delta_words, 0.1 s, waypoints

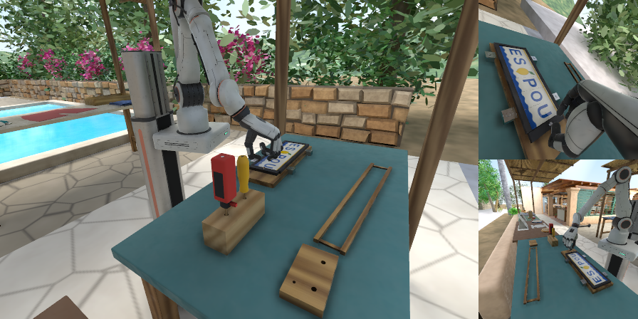R 82 354 810, 0 100 0, 100 0 0, 7, tips 24 46 158, 25 88 161, 9 61 109, -14 57 94, -30 56 85. Base. Camera 419, -1 39 92, 100 4 0

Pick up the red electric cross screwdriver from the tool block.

R right 1 tipaway 0 open 127t498439517i507559516m500585569r500499499l500500500 B500500500
